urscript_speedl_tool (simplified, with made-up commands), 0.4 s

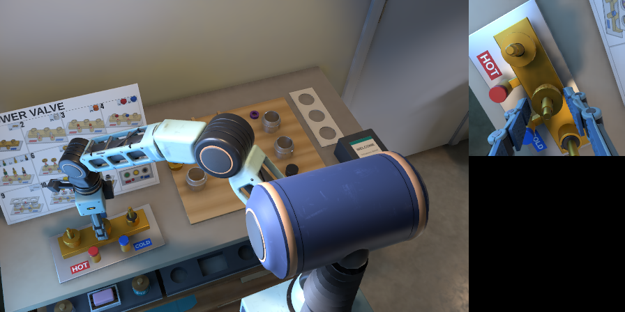R -289 1121 631, 0 100 1, -21 -1 98, 52. Base. Camera 1193, 4 79 61, 100 -5 0

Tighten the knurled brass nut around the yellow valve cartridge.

speedl(in_tool([0.000, 0.000, 0.001, -0.01, 0.01, -2.10]), a=5)
rq_move(158)
set_base([0.000, 0.000, 0.000])
